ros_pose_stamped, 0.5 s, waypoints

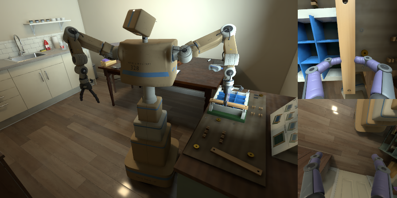R 296 -367 148, 0 0 -100, 0 100 0, 126, tips 0 -74 146, 0 74 147. L 89 585 114, 3 9 -100, 97 -26 0, 28, tips 0 24 130, 0 -21 130. Base. Camera 1126 393 713, -82 -29 -49, -30 95 -6
right_pose: {position: {x: 0.2955, y: -0.3669, z: 0.1480}, orientation: {x: 0.000, y: -1.000, z: 0.000, w: 0.001}}
right_gripper: {position: 0.1261}
right_thumb: {thumb_x: 0.0000, thumb_y: -0.0744, thumb_z: 0.1461}
right_index: {index_x: 0.0000, index_y: 0.0736, index_z: 0.1467}
left_pose: {position: {x: 0.0892, y: 0.5845, z: 0.1139}, orientation: {x: -0.791, y: -0.610, z: -0.036, w: 0.026}}
left_gripper: {position: 0.0280}
left_thumb: {thumb_x: 0.0000, thumb_y: 0.0237, thumb_z: 0.1296}
left_index: {index_x: 0.0000, index_y: -0.0208, index_z: 0.1303}
base: {forward: 0.0000, left: 0.0000, turn_left: 0.000}

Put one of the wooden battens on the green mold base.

right_pose: {position: {x: 0.2956, y: -0.3665, z: 0.1480}, orientation: {x: 0.000, y: -1.000, z: -0.001, w: 0.001}}
left_pose: {position: {x: 0.0892, y: 0.5845, z: 0.1039}, orientation: {x: -0.791, y: -0.610, z: -0.036, w: 0.026}}
left_gripper: {position: 0.0136}
left_thumb: {thumb_x: 0.0000, thumb_y: 0.0107, thumb_z: 0.1233}
left_index: {index_x: 0.0000, index_y: -0.0022, index_z: 0.1205}
base: {forward: -0.0002, left: 0.0001, turn_left: 0.001}
